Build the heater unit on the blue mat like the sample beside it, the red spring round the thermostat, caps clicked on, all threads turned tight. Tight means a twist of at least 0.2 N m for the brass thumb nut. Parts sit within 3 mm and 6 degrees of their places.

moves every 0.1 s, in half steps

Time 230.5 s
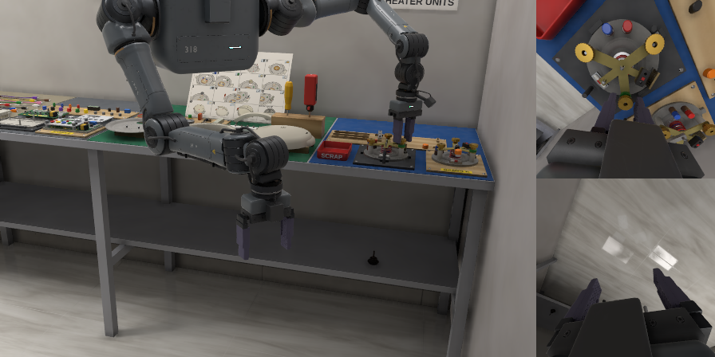C519 R498635515500600500414500449094e436588581 L606615670501600500583500556034e577507726

L500500500500382500500e500510502
L500500500500384500500
L500500500500384500500
L500500502500382500500
L500500500500382500500
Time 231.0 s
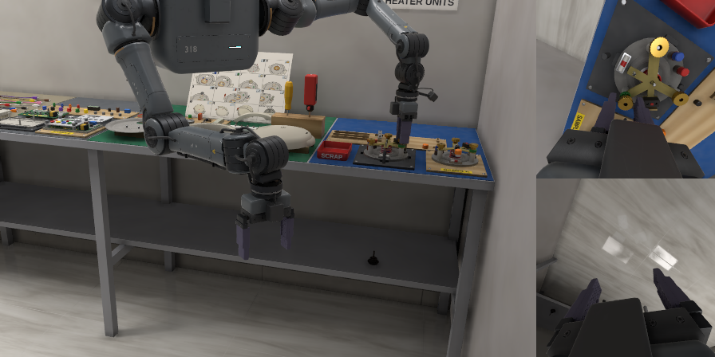C519 R498635515500600500414500449094e436588581 L606615670500600500496500600034e577508727

L500500500500384500500
L500500500500384500500
L500500500502382500500e500510504
L500500500502382500500
L500500500500384500500
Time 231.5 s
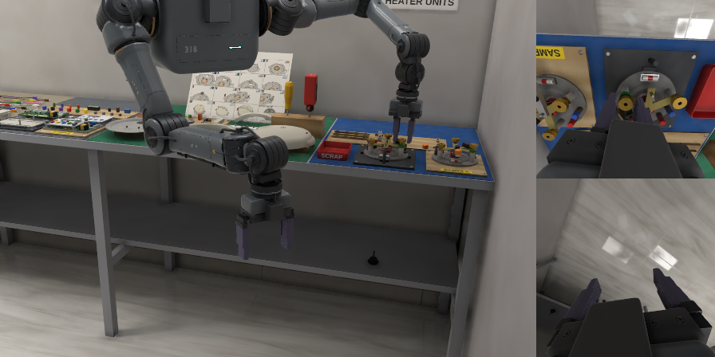C519 R498635515500600500414500449094e436588581 L606615670500600500405500530034e577510727

L500500500500384500500
L500500500500382500500
L498500500500382500500
L498500500500384500500
L500500500500384500500
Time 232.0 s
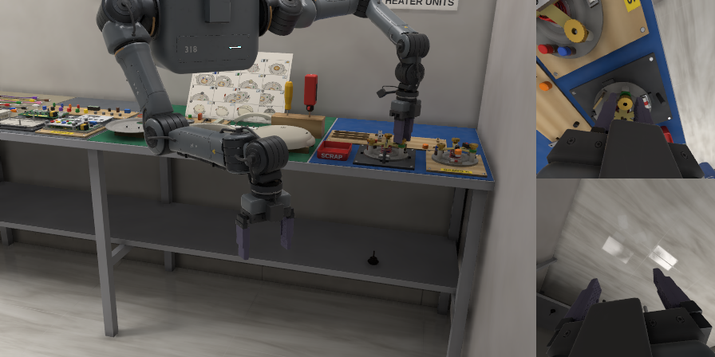C519 R498635515500600500414500449094e436588581 L606615670499600500431499427034e577510728

L502500498500382500481e498510506
L500500498500382500500
L500500500502392500500
L500500502502434500500
L500500500500476500500
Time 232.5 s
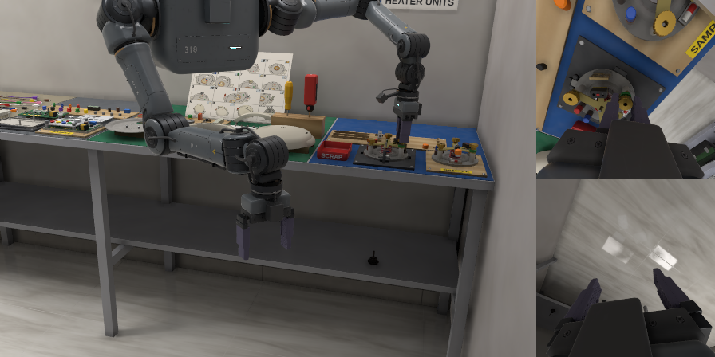C519 R498635515500600500414500449094e436588581 L606615670499600500509500400025e577511728

hold
hold
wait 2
L500500500500550500500
L500500500500600500500
L500500500498616500500
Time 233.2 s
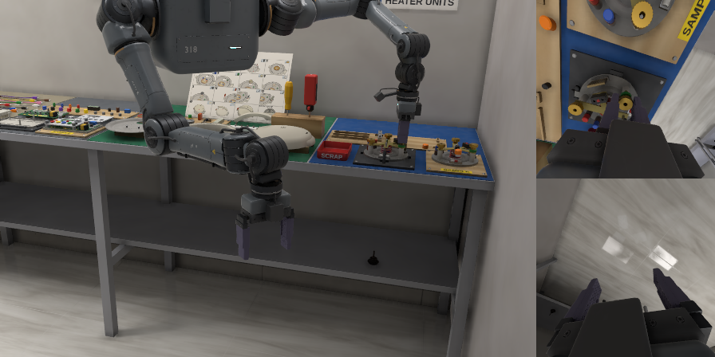C519 R498635515500600500414500449094e436588581 L606615670500600500474500403024e577511728

L500500500498618500500
L500500500500618500500
L500500498500616502500
L500500498500616502500e502504498
L500500500500618502500
